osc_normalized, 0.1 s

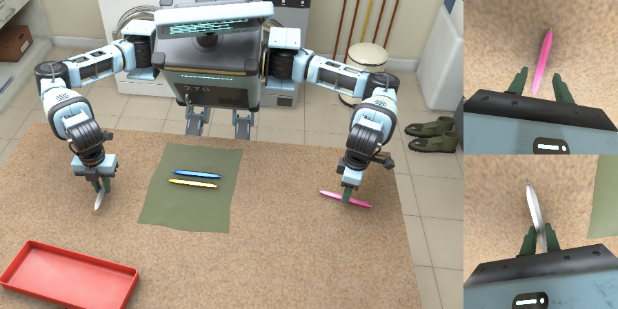R 597 -243 50, 0 0 -100, -6 100 0, 19. L 515 464 44, -1 0 -100, 97 -25 -1, 50. Base. Camera 1357 225 995, -70 -8 -70, -12 99 1

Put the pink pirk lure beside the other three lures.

[-0.041, 0.120, 0.037, -0.011, -0.002, 0.172, 0.85, -0.004, -0.002, -0.041, 0.000, 0.000, 0.000, 0.10, 0.000, 0.000, 0.000]
